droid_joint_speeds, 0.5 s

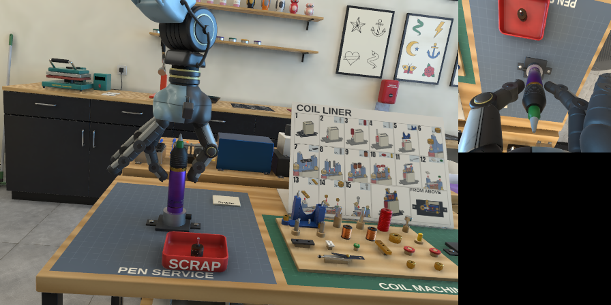R joints 37 52 49 94 -46 55 -140, 772 -62 120, 0 0 -100, -98 21 0, 38, tips 0 -32 175, 30 121 160, 0 30 178, -30 124 157. Torso joints 566. Base. Camera 579 -751 334, 39 89 -22, 92 -38 11

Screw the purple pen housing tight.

[0.06, 0.06, 0.11, 0.00, -0.11, 0.07, -0.40, 0.90, 0.000, 0.008, 0.000, 0.000, 0.000, 0.000, 0.000, -0.016, 0.000, 0.000, 0.000, 0.000, 0.000, 0.000, 0.000, 0.000]
